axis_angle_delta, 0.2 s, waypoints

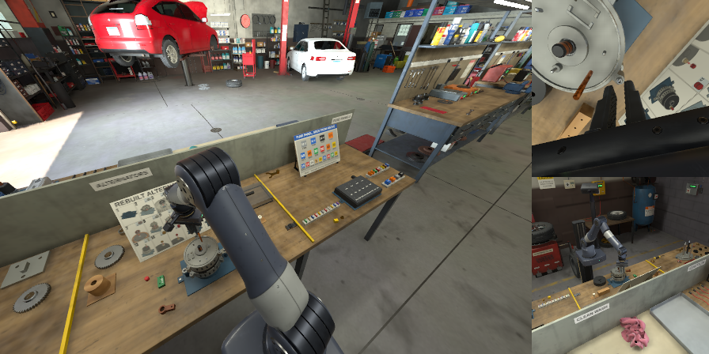R 548 153 170, 0 0 -100, 57 82 0, 13. Base. Camera 16 111 821, 67 -39 -63, -50 -87 0

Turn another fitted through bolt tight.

position: -1.4 0.7 3.9; rotation: -0.01 0.02 1.00 3.0
